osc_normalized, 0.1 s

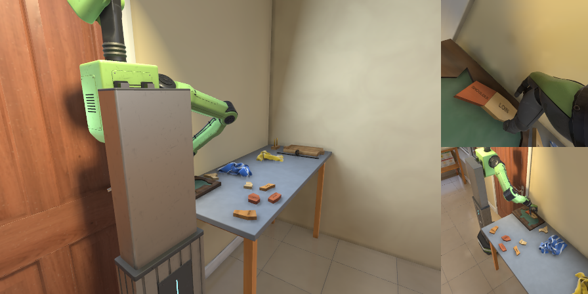R 301 -480 949, -4 -32 -95, 100 -1 -4, 40, tips 15 9 124, 15 84 125, 6 44 74, -10 40 65. Base. Camera -660 369 1420, 62 -75 -23, -78 -63 -2

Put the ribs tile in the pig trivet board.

[-0.022, -0.108, 0.019, -0.023, 0.014, -0.105, 0.00, 0.000, -0.038, 0.000, 0.000, 0.040, 0.000, 0.000, 0.000, 0.000, 0.000, 0.000, 0.000, 0.000, 0.000, 0.000]
